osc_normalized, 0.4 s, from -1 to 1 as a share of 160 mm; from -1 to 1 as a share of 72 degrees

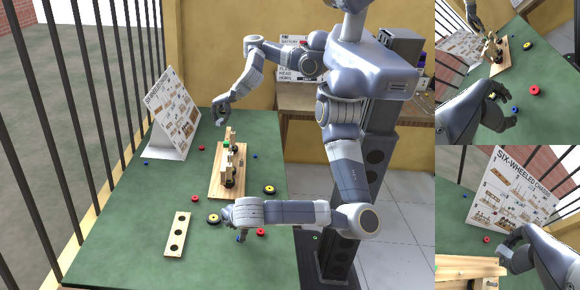R 438 -129 148, 3 -1 -100, 91 -40 3, 17, tips 16 31 124, 24 63 125, 7 62 126, -10 42 56, -22 42 51. L 331 367 37, 1 -5 -100, -26 96 -5, 34, tips 15 -22 124, 24 -71 125, 6 -71 125, -10 -40 66, -21 -39 60. Base. Camera 337 1052 776, 8 -84 -53, -99 -10 1

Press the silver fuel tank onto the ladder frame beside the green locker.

[-0.193, 0.460, 0.096, -0.001, -0.005, 0.298, 0.96, 0.000, 0.000, 0.000, 0.000, 0.000, 0.000, 0.000, 0.000, 0.000, 0.000, 0.000, 0.000, 0.000, 0.000, 0.000, -0.001, 0.002, -0.001, 0.000, 0.000, 0.000, 0.29, 0.000, 0.000, 0.000, 0.000, 0.000, 0.000, 0.000, 0.000, 0.000, 0.000, 0.000, 0.000, 0.000, 0.000, 0.000, 0.000, 0.000, 0.000]
